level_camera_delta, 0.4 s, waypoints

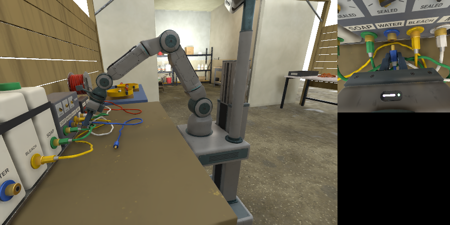R -409 269 694, -49 86 -12, -22 1 97, 21. Base. Camera 350, -1 32 95, 100 3 0

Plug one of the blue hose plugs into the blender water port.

R489501496499501499479 B500500500
